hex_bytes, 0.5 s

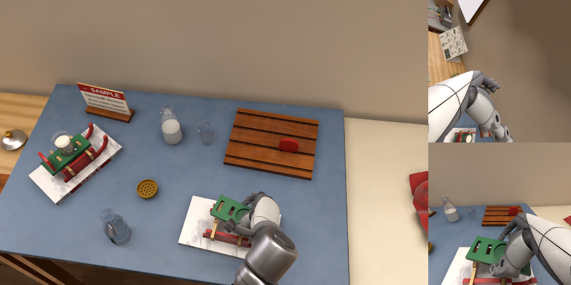R 23 881 373, -47 84 26, 52 2 85, 36, tips 12 12 134, 17 80 135, 7 48 68, -11 47 60. L -683 342 453, 73 17 66, 67 -35 -65, 104, tips 9 10 133, 25 -112 135, 6 -113 135, -11 -113 131. Camera 996, -4 83 55, 100 5 0

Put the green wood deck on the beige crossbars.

8CB72F9489517F65EFCC5800800800800800800800800800800800800800800800800800800000800800800800800800800800800800800800
